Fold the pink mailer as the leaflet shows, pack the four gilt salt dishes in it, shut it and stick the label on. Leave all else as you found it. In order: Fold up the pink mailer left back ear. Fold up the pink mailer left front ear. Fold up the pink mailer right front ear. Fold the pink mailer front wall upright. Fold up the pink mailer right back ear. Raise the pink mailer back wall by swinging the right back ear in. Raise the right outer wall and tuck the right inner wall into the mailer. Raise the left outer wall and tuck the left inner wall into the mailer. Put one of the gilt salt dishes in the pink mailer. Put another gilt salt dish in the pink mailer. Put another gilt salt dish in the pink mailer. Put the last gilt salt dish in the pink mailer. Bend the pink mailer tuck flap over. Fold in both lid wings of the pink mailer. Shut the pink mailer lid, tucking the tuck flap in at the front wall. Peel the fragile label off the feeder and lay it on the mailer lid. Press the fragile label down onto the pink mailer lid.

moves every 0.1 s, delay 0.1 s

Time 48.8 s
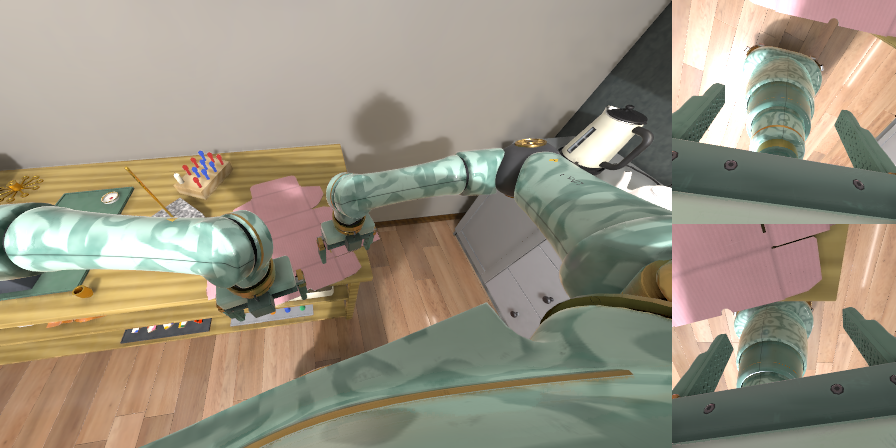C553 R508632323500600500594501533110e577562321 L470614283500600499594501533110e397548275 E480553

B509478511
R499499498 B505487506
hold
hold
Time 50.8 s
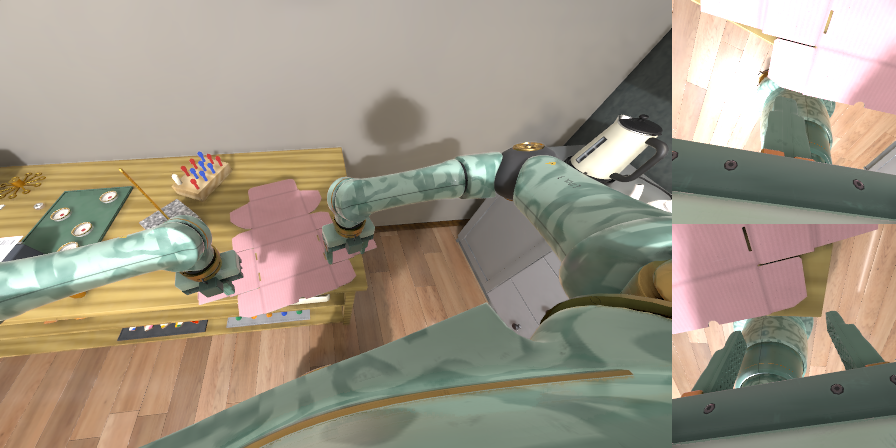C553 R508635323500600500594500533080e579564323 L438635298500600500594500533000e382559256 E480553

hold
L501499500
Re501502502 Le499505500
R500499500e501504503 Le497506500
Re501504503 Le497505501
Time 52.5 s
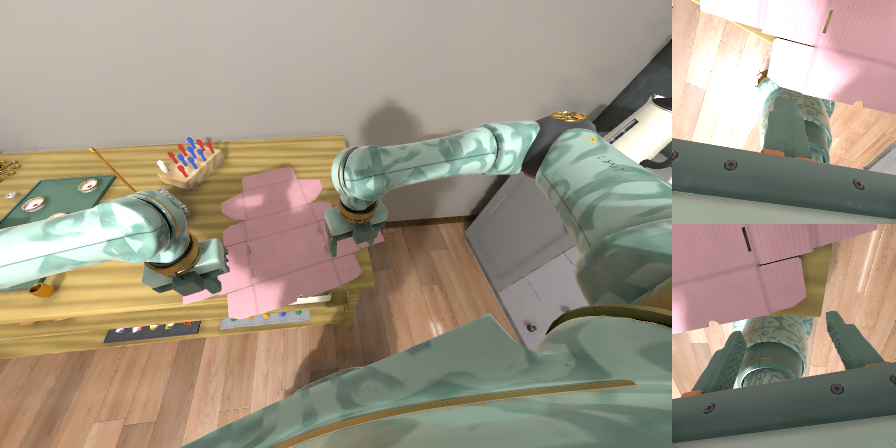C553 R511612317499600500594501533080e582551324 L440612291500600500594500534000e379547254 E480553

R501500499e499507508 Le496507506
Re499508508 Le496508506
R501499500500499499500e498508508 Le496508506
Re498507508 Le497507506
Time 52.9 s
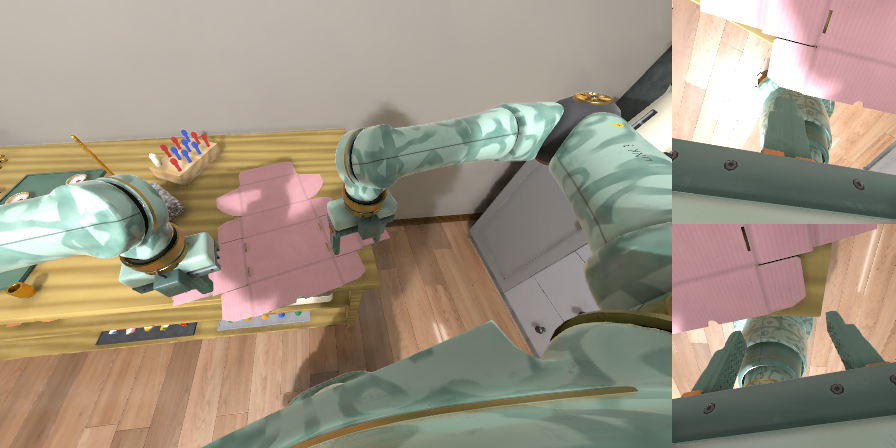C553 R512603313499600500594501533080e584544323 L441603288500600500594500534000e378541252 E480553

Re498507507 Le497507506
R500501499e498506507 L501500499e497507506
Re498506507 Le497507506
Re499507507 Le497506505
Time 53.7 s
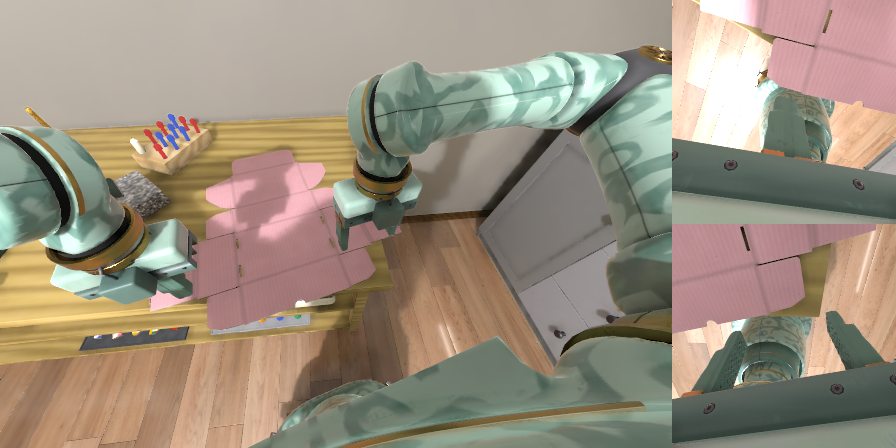C553 R515584305500600500594500534080e585532321 L444584280500600500594500534000e379528249 E480553

R500500499e498504504 L501500500e499505503
Re498503503 Le499503503
Re499503503 L500501499e499503502
R500501500e499503503 Le499503502
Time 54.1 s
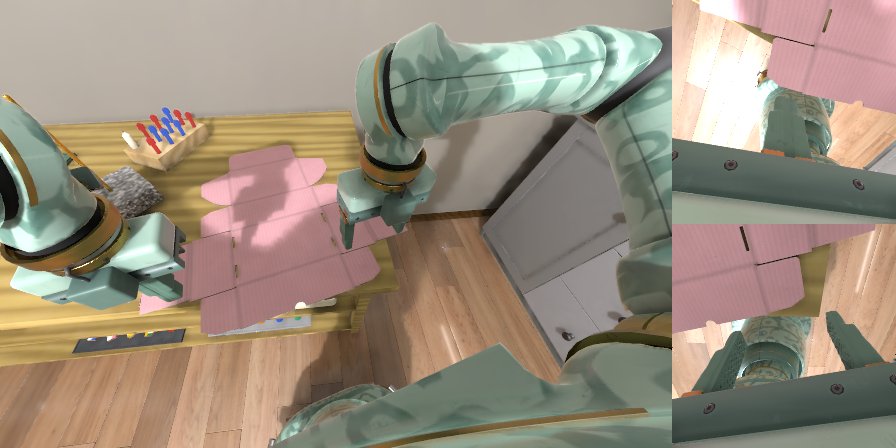C553 R516578301500600500594500534080e586527320 L445578276500600500594500534000e379524247 E480553

Re499502502
L501501499
hold
hold
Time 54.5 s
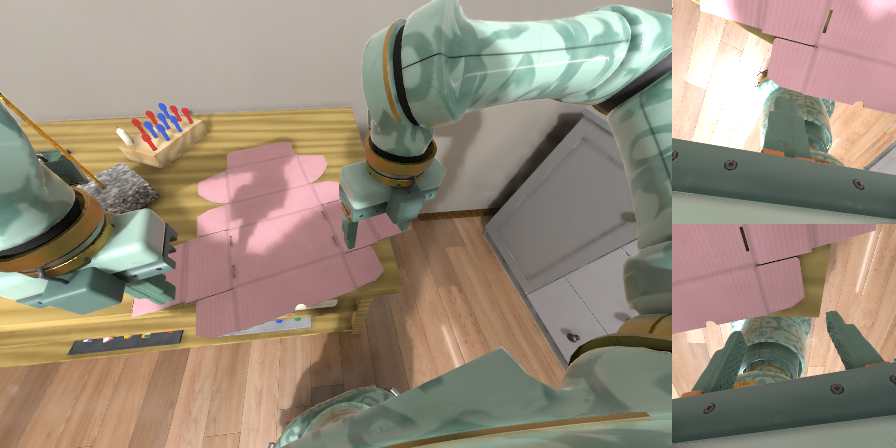C553 R517574300500600500594500534080e586524318 L446575275500600500594500534000e380521246 E480553

L500500500
hold
hold
E501500
E516494
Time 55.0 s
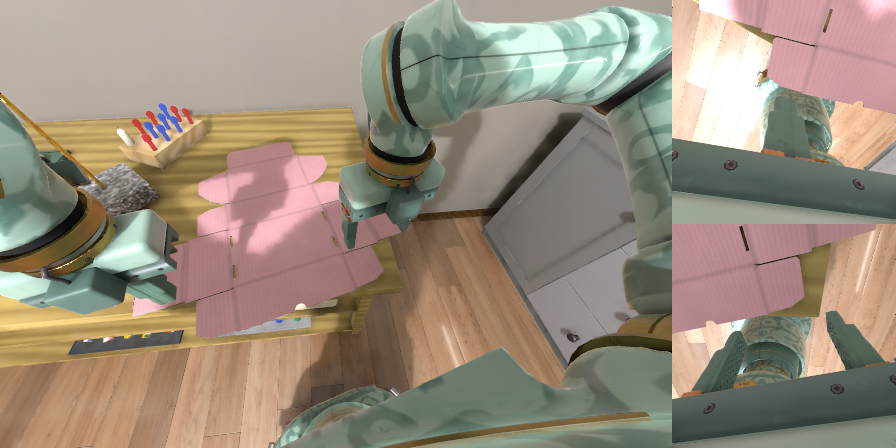C553 R517575300500600500594500534080e586525319 L446575275500600500594500534000e380521246 E480553

E541485
E565476
E573473
E558479
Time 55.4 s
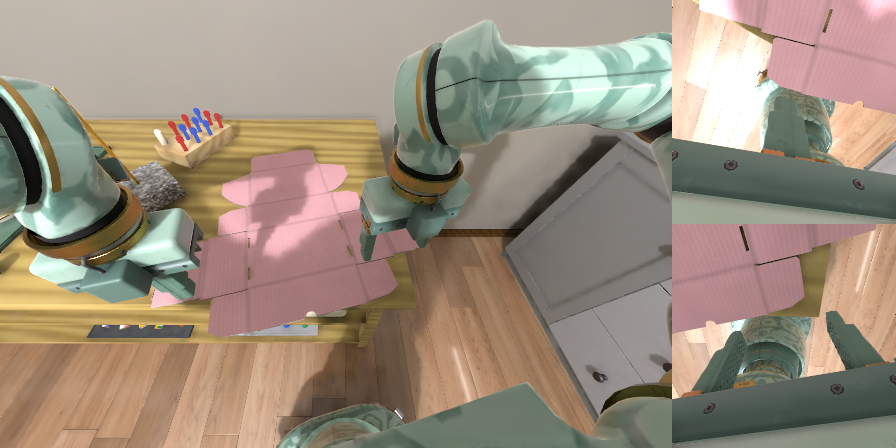C550 R526576296500600500598500520080e597526305 L453576281500600500598500520000e383522262 E488550

hold
hold
hold
hold
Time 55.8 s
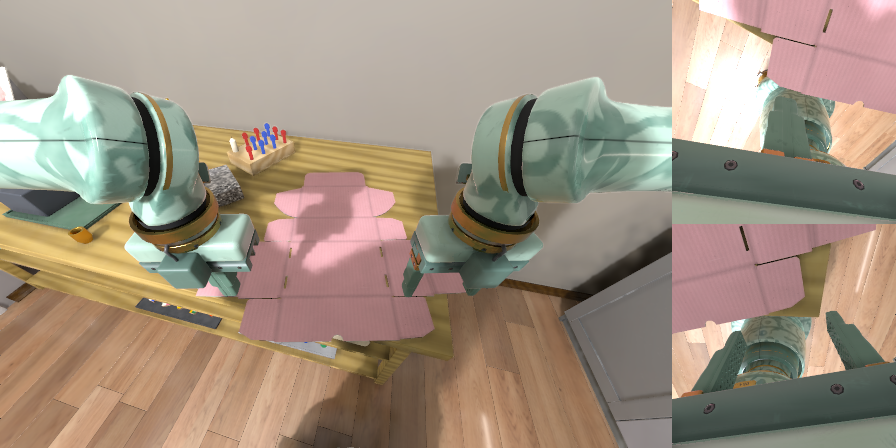C546 R538577289500600500600500501080e610527284 L463577289500600500600500501000e391524284 E500546

hold
hold
R499502502 L499501503
R492513517 L495510520
R485524533 L491520539
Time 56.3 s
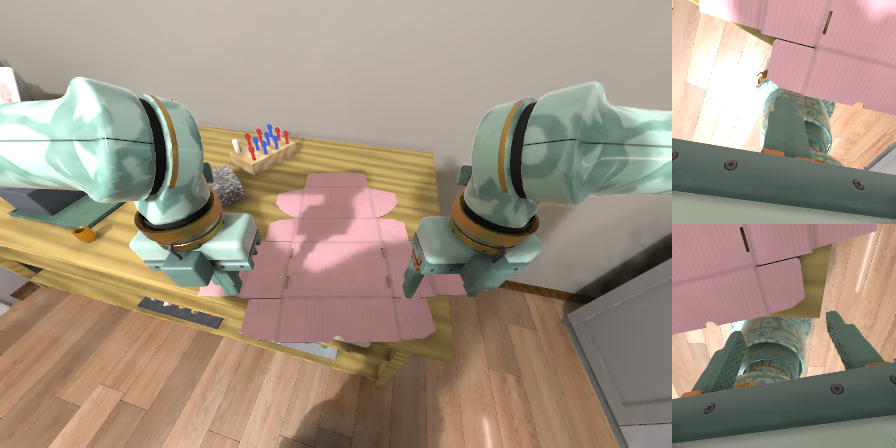C546 R538578290500600500600500500080e610528284 L463578291500600500600500500000e391524284 E500546

R481530541 L488525549500500501500
R481530542e477528518 L487524550
R481529541e476529516 L488523549501500501500
R481529541501501500500e475527514 L488524550501500501500
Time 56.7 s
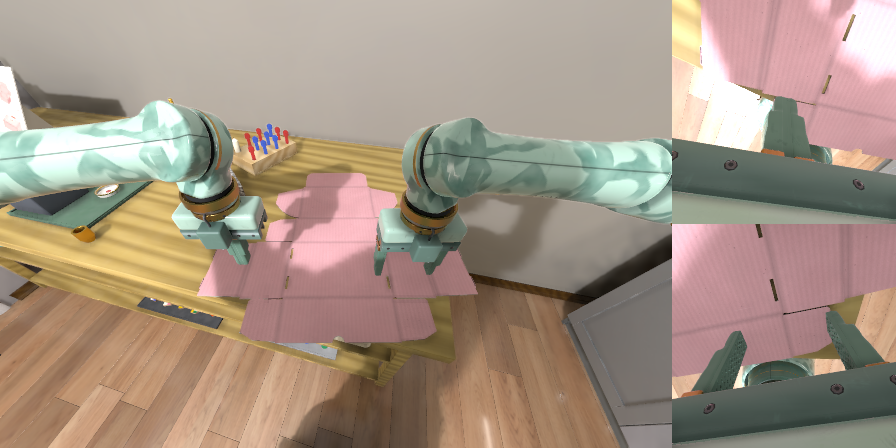C546 R530591307500600499600500500080e601537291 L459588311499600499600501500000e391533286 E500546

R482530540 L488524550
R483531536 L489524549501501502500
R489526523 L489523549
R496520509 L489524547501500501500
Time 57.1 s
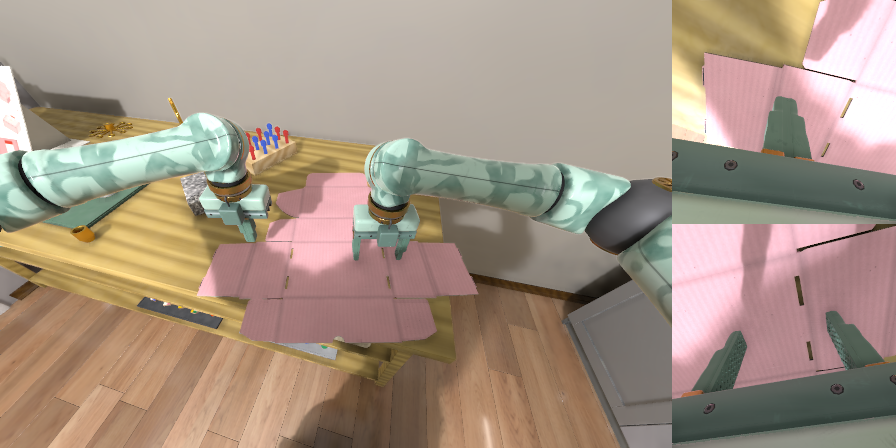C546 R523604323501600499600499500080e590548296 L454599333497600499600503499000e396542289 E500546

R499517502 L493522532
R499516500 L497520517
R500514499 L500518507
L501517503
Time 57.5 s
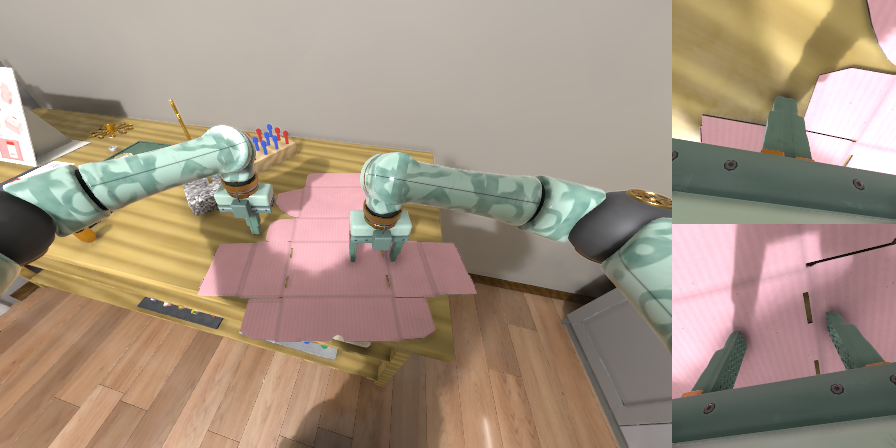C546 R523608326501600501600499500080e588552298 L451608345496600499600504500000e402549294 E500546

L501510502
hold
hold
R499513499 L504508501e502507501
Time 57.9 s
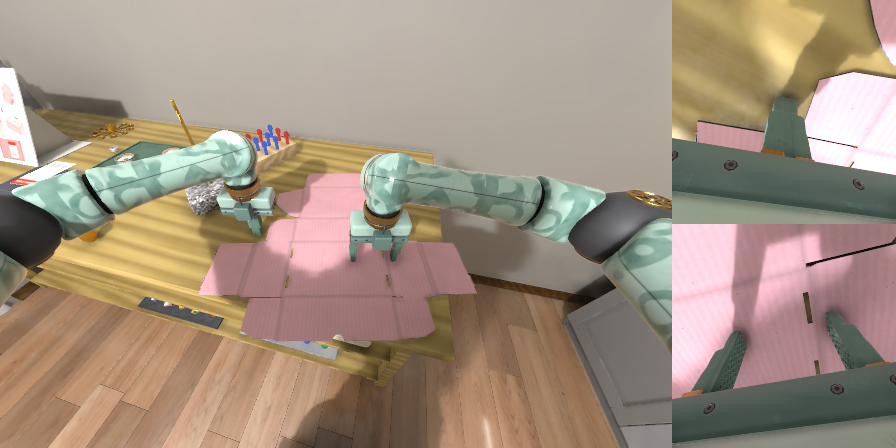C546 R523608326501600501600499500080e588553298 L451609345497600500600503500000e403550294 E500546

R499512499 L508506501
L512504500
L514502500
L511500500
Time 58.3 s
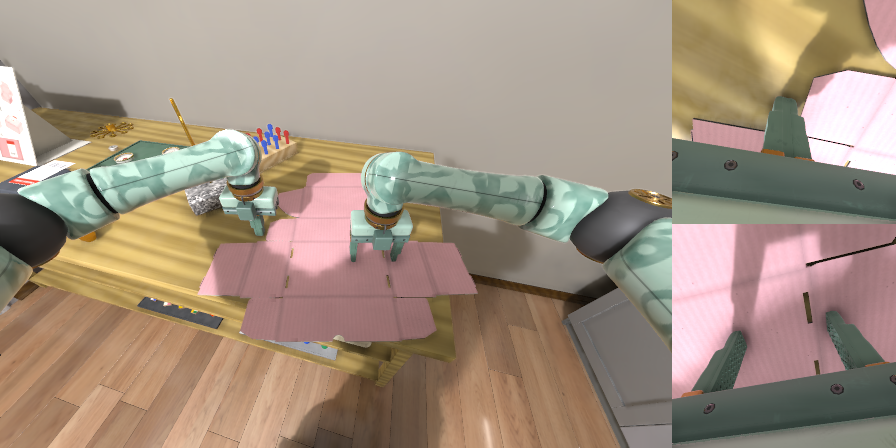C546 R523608326501600500600499500080e589552297 L454609345495600499600505500000e405550295 E500546

L506497501
L503494501
L503491501
hold
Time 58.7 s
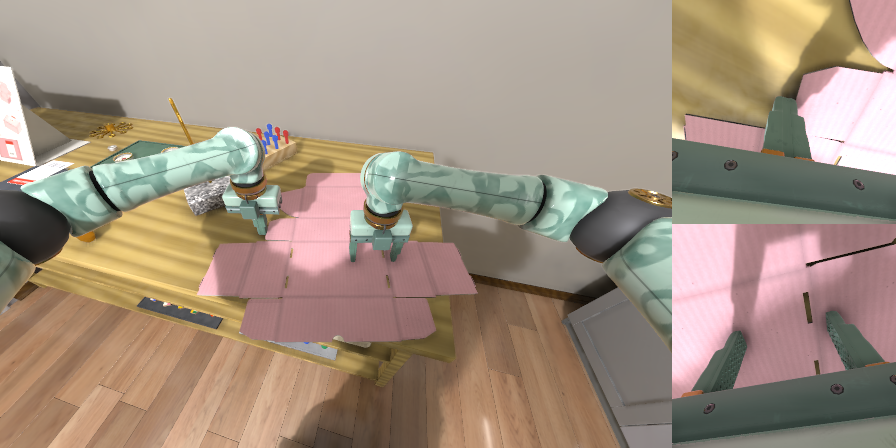C546 R523608325501600500600499500080e589552297 L455607344496600500600504500000e405549295 E500546

hold
hold
L505493501
L508487501
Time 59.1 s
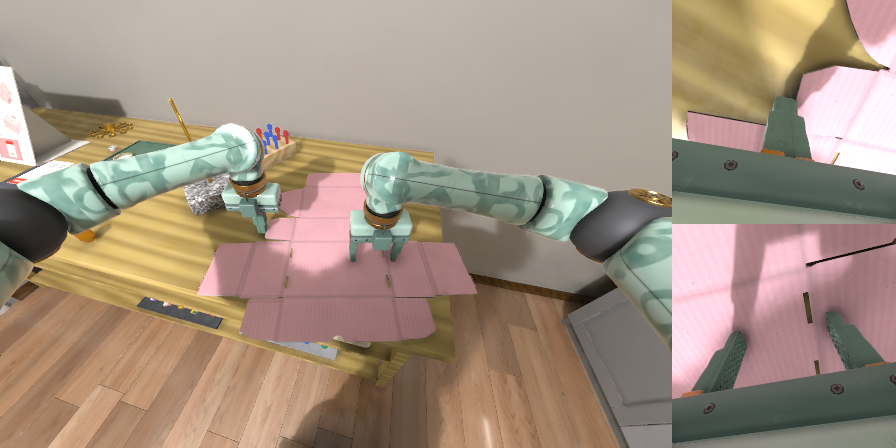C546 R523608325501600500600499500080e589552297 L455606344496600500600504500000e405549295 E500546

L514481500
L521478500
L530481500
L537489500
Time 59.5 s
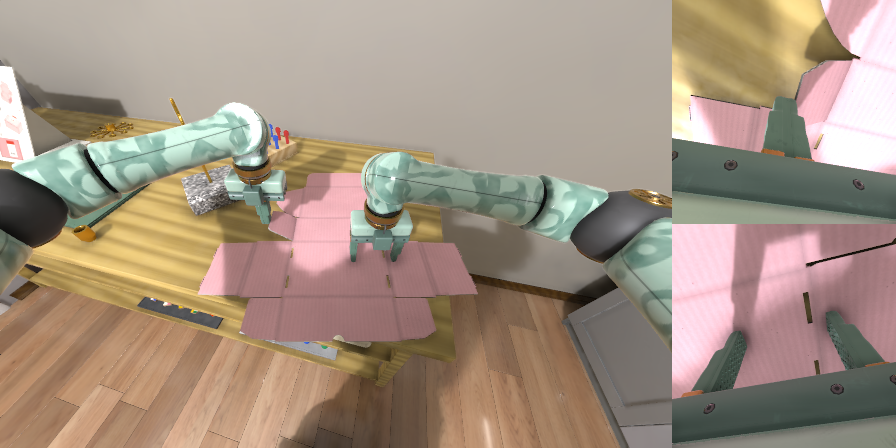C546 R523608326501600501600499499080e589552297 L461597345495600500600505500000e408544297 E500546

L540498500
L536501502
L533508501
L530517501
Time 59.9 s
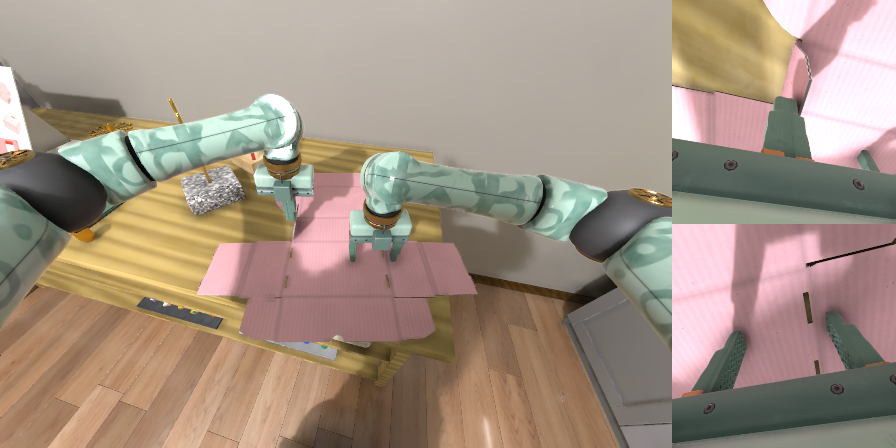C546 R523608325501600500600499499080e588552297 L476596345496600500600504500000e419541301 E500546

L523526501
L515528501
L508519501
L502504501
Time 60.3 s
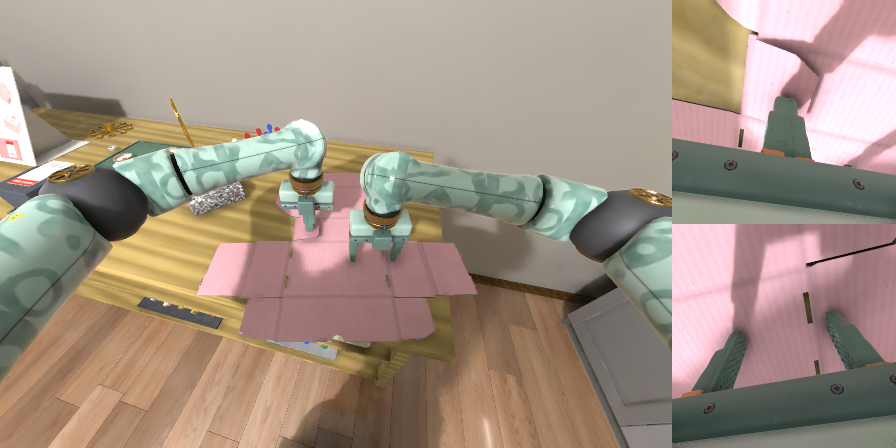C546 R523608325501600500600499499080e588552297 L485606344496600500600504500000e428547302 E500546

L494481501500500498500
L486463500500500497500
L480457495500500497500
L477463487
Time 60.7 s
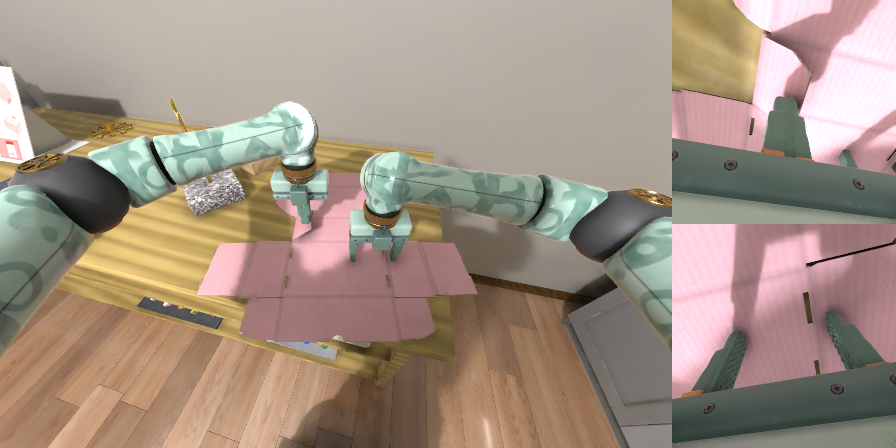C546 R523608325501600500600499499080e588552297 L482596344499600500600501500000e425543302 E500546

L476478474
L477492462
L477503457e463500484
L477510456499500501500e466505483
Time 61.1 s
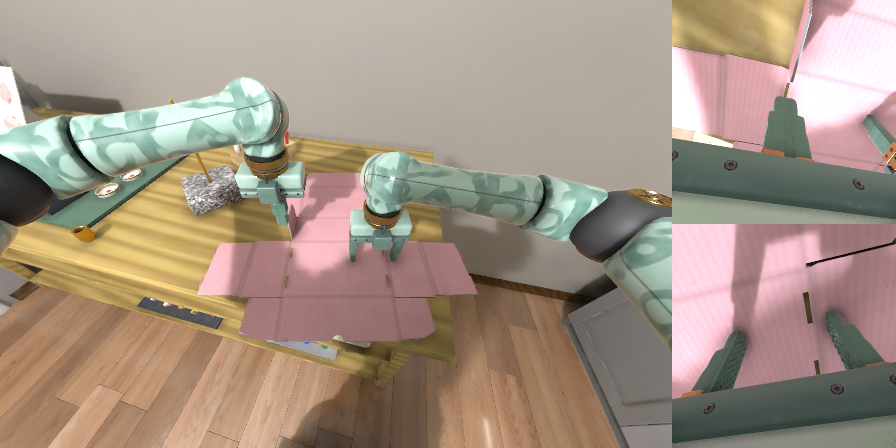C546 R523608325501600500600499499080e588552297 L472588331500600501600500500000e410536298 E500546

L478516457499500502500
L478519458
L478521458
L478521458499500501500
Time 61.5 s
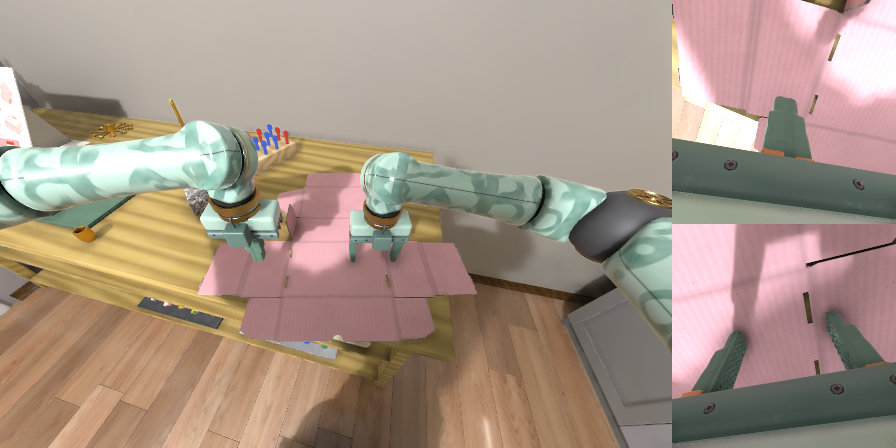C546 R523608326501600500600499499080e588552297 L462594313498600501600502500000e396539290 E500546

L479520459499500502500
L480520461
L486521471
L492521483499500501500
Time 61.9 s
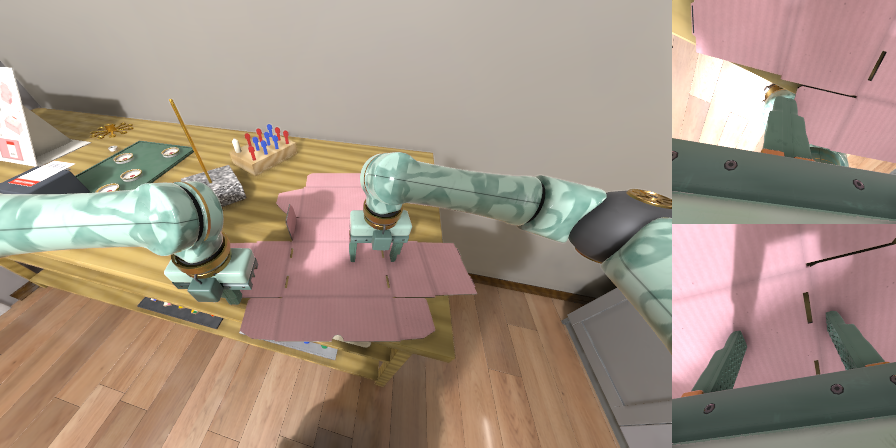C546 R523608326501600500600499499080e588552297 L453604294497600501600503500000e384544280 E500546

L497519493
L500516499
L504509501
L507502501
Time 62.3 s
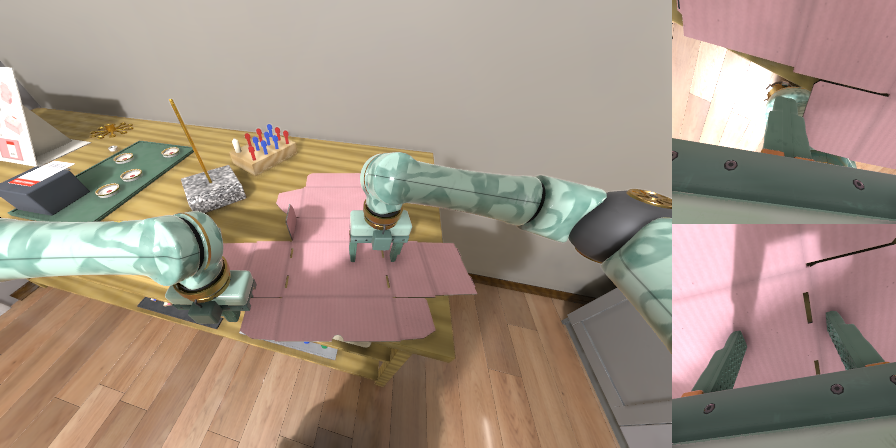C546 R523608326501600500600499499080e588552297 L452610292496600500600504500000e383548279 E500546

L509499501
L508499501
L505498501
L504495501
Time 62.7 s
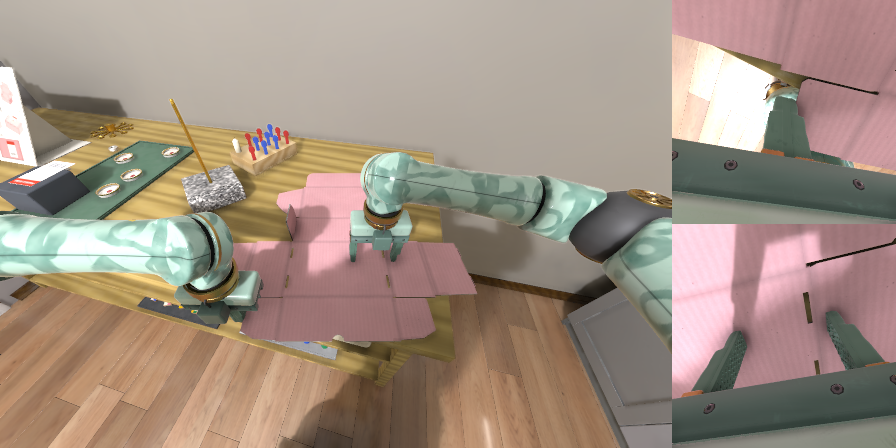C546 R523608326501600500600499499080e589552297 L455610292495600500600505500000e386548282 E500546

L504493501
L504492502
L504495502
L503498502
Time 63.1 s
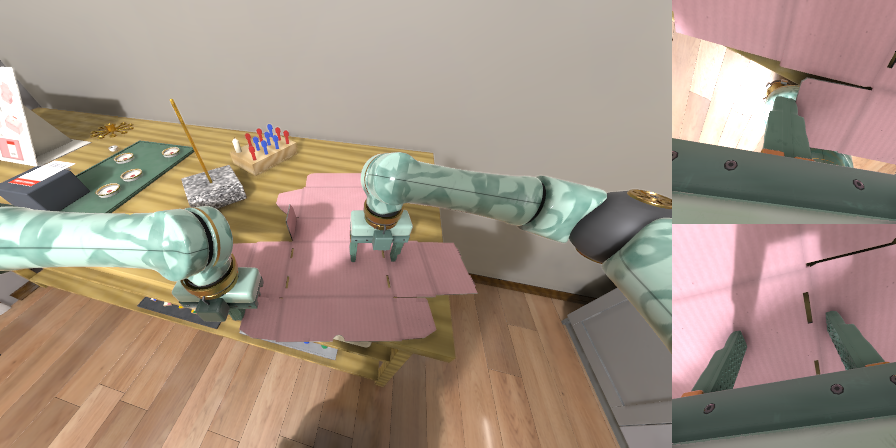C546 R523608326501600500600499500080e589552297 L456607292495600500600505500000e387546283 E500546

hold
L502500502500500499500
L503499502
L505494502
L508487502
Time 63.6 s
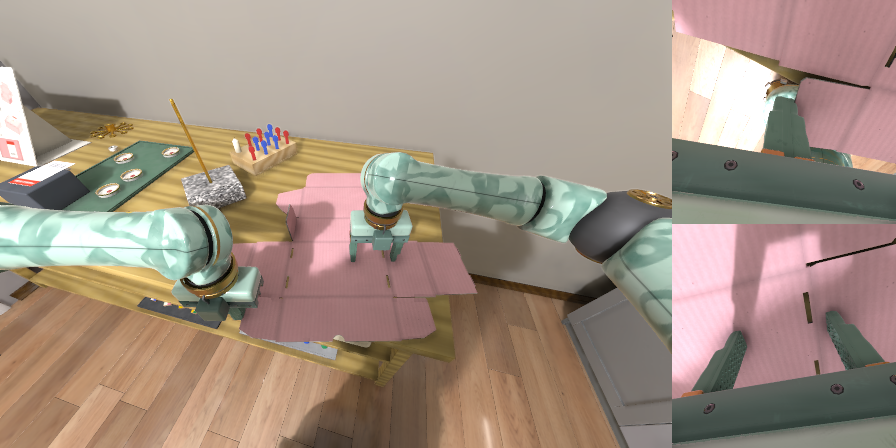C546 R523608326501600500600499500080e589552297 L456607292495600500600505500000e387545283 E500546

L514481502e511490510
L521478502
L529482502
L535489502
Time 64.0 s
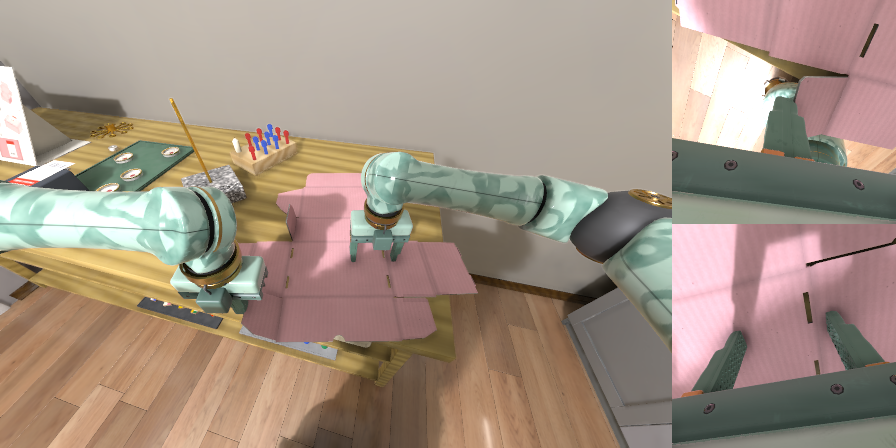C546 R523608326501600501600499500080e589552297 L460599292495600500600505500000e391539286 E500546

L537498502
L536501501
L533508501e531508516
L529517502
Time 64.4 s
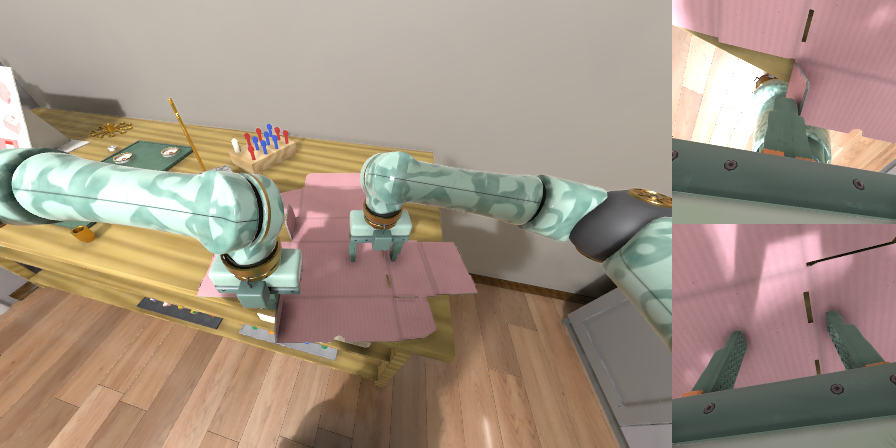C546 R523608325501600500600499500080e588552297 L475596292495600500600505500000e405536295 E500546

L522525502
L516528501
L508518501
L501503500
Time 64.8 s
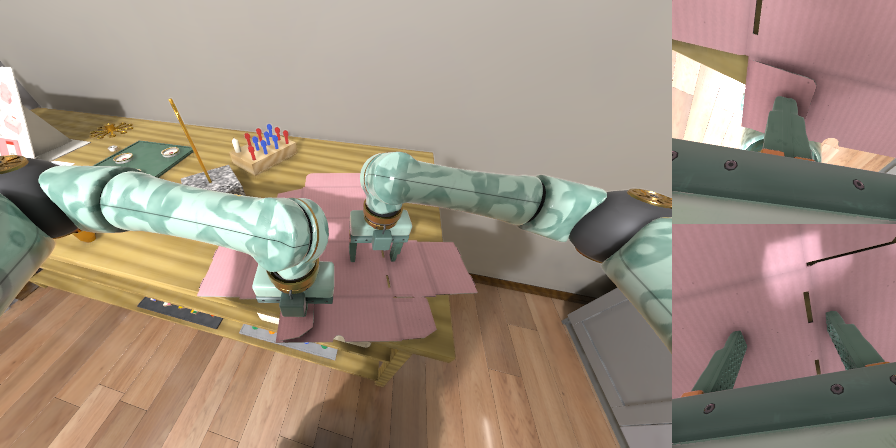C546 R523608325501600500600499500080e588552297 L485606292495600500600505500000e416543300 E500546

L494481500500500498500
L487461502499500496519
L484457511500500496500e475476489
R500510499500500501496 L486467523500500498540
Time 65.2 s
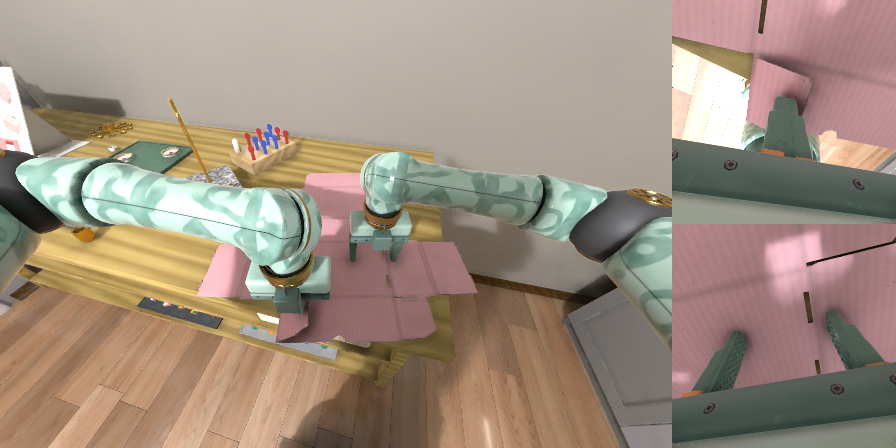C546 R523608325501600500600499500080e588552297 L483598292498600500600502500000e411538298 E500546

R503500495499496500500 L493484539499500499540
R507490490499491500489 L501500549499500500540
R509486488500486501500 L504511550500500500540
R511488486500483500493 L504518544501500500530e513521506
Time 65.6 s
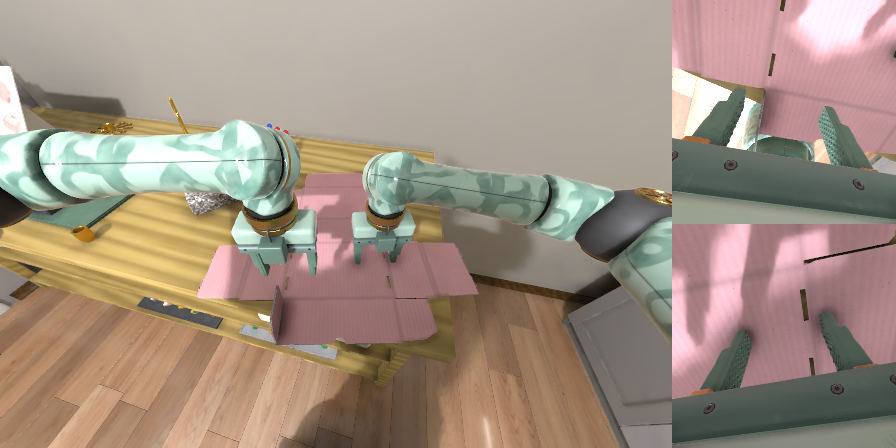C546 R524606323501600500600499506069e591551296 L480590307501600499600499500080e408535296 E500546

R511493486500482499500 L502530526e509528504
R511494488499482499492 L501539509e504530500
R511494487499482500500 L500534500
R511494486500482500493 L500523499
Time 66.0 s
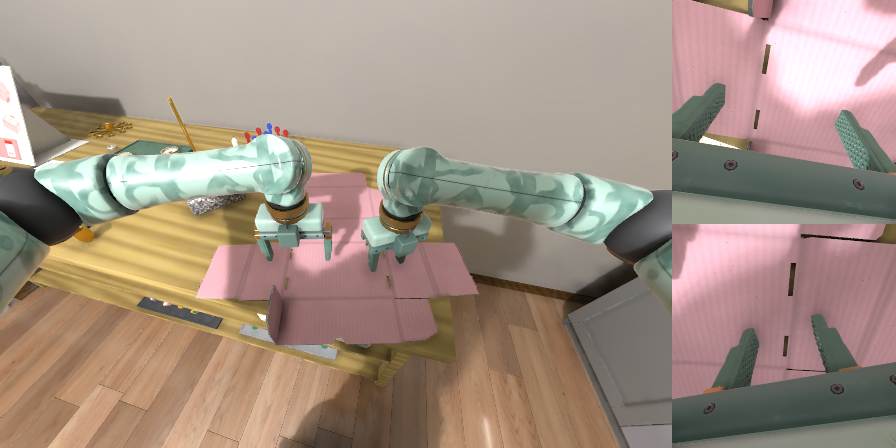C546 R529602317501600500594499533054e596550293 L481602319501600499600499500110e412546297 E500546

R511495487500481499500e511503494 L500518499
R511494487499481499493e510503494 L500516500
R512496487499482499500 L500515500
R512498489499482499493
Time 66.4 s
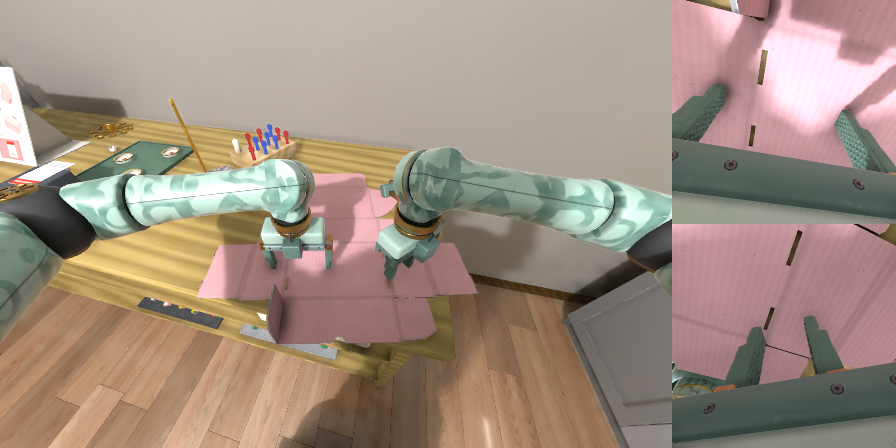C546 R534600312502600500581499558040e601551291 L481609320500600500600500500110e412550298 E500546

R512499489499482499500
R512500489499482499493
R513502489499482499500
R513503489499482500493
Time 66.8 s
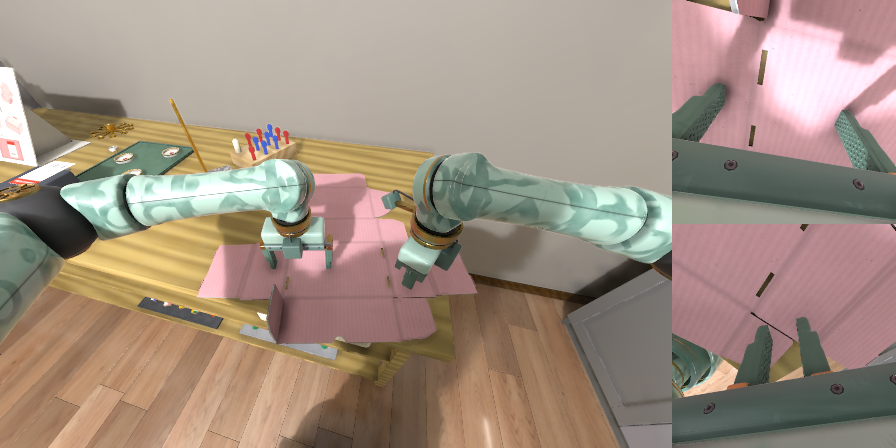C546 R539599306503600500562499579026e606551288 L481609320500600500600500500110e412550298 E500546

R513504489499482500500
R512505490500482499492
R512505491500482499500
R513505490499482499496e511510488
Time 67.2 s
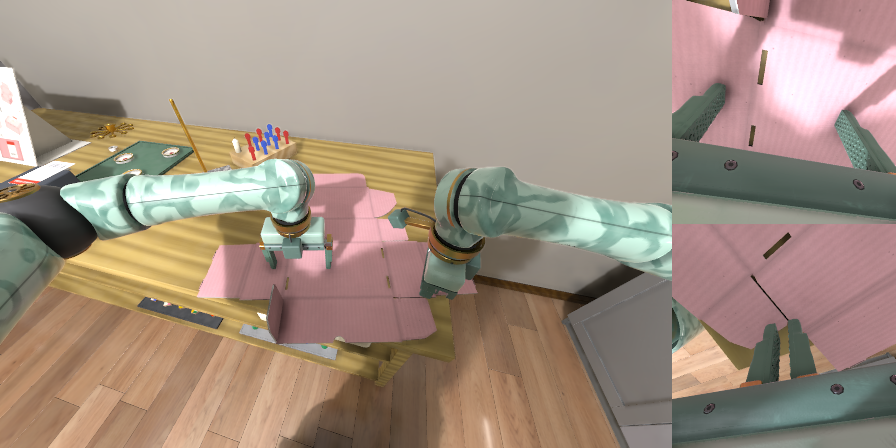C546 R545600301503600500538499593011e612554283 L481609320500600500600500500110e412550298 E500546

R513506490499482499500
R512507490499482499495
R510509492500485499500
R508512494500489500500
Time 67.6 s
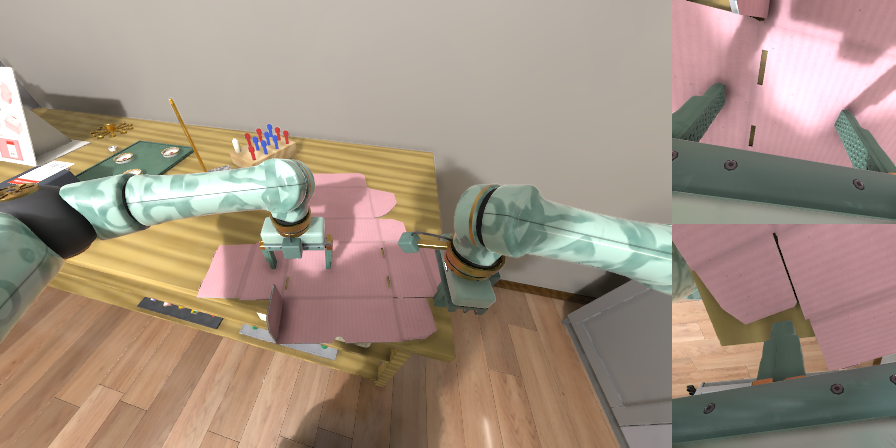C546 R550602296504600500511499599000e617557277 L481608320500600500600500500110e412550298 E500546

R504515497499494500500 L500515500
R500516500
R496510501
R493503501
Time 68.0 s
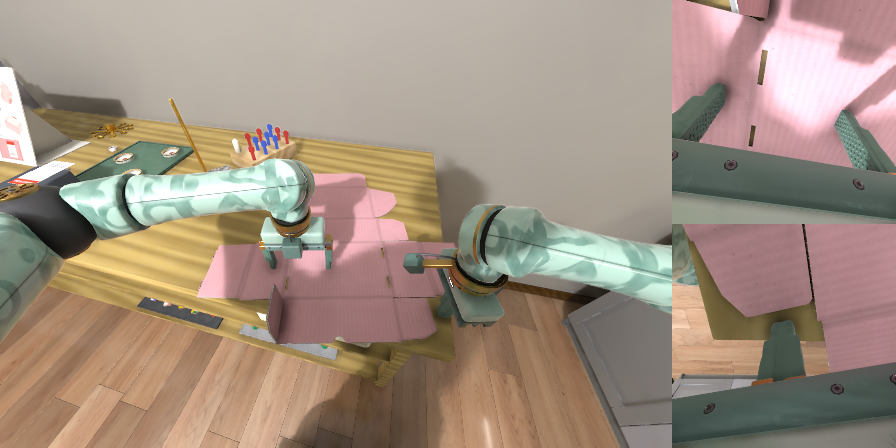C546 R552608294504600500500500600000e618562274 L481608320500600500600500500110e412550298 E500546

R490503501
R489502501
R492500502
R495498502
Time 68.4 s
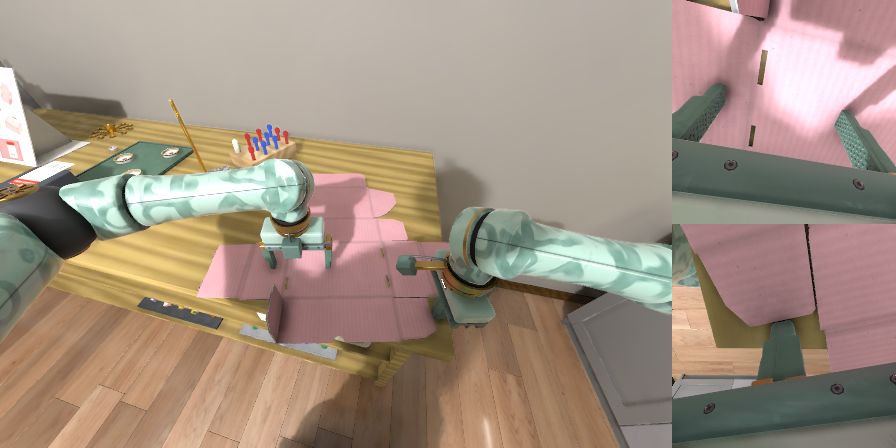C546 R549609293505600500500500600000e616562276 L481608320500600500600500500110e412550298 E500546

R496494502
R495492502
R495494502
hold
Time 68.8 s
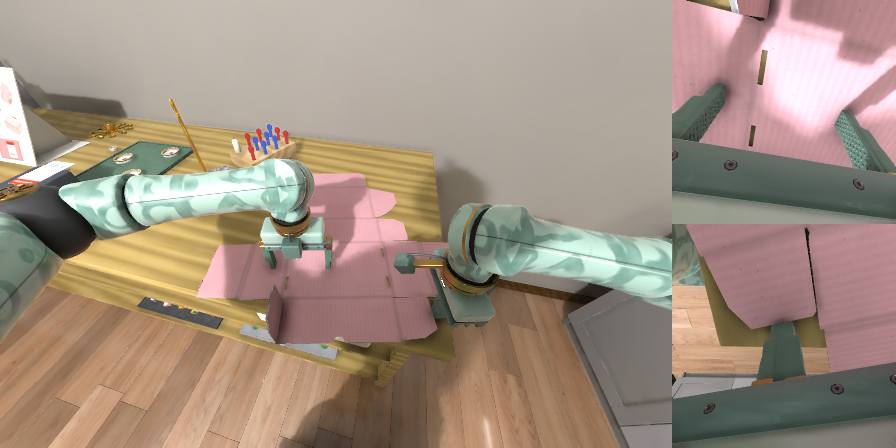C546 R549607293506600500500500600000e615560277 L481608320500600500600500500110e412550298 E500546

hold
R496500502
R496499502
R494494502
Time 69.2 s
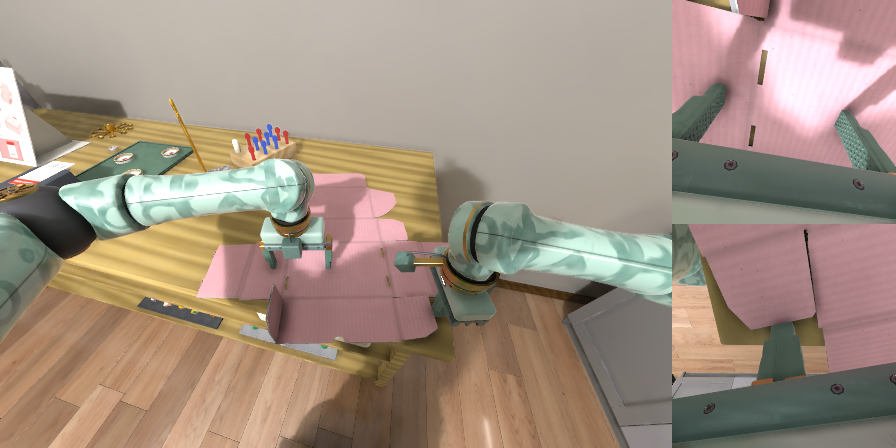C546 R549606293506600500500500600000e615560278 L481608320500600500600500500110e412550298 E500546

R492487502
R486481501
R479479501
R471483501
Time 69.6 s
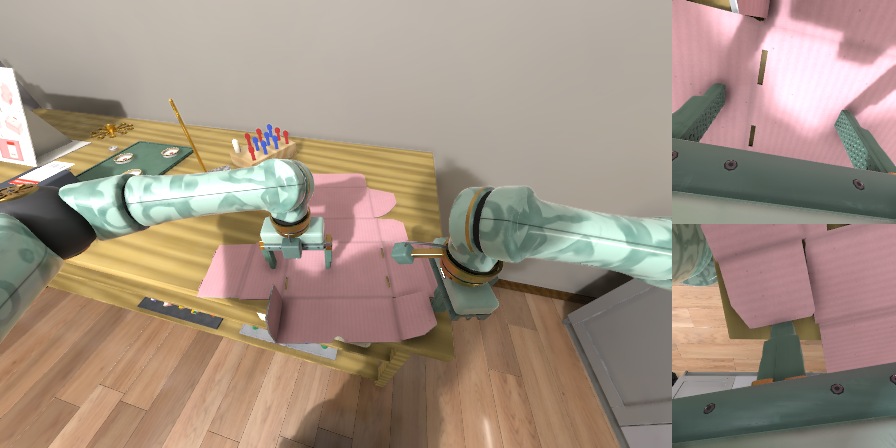C546 R546599293506600500500500600000e614555281 L481608320500600500600500500110e412550298 E500546

R464489501e470494525
R462497501e467500524
R464503501e466502520
R467510501e469508515
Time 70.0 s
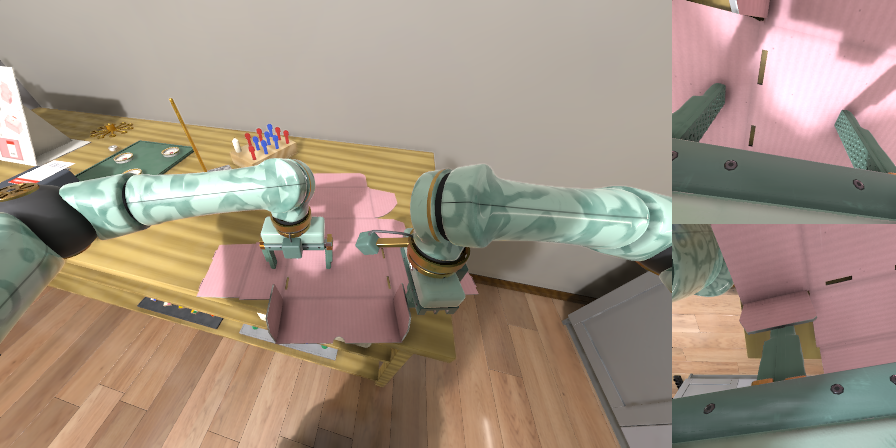C546 R532595293505600500500500600000e602551291 L482608320500600500600500499110e412550298 E500546

R471517501e472515511
R477525501e479522505
R484528501e485525500
R492518501 L500515499
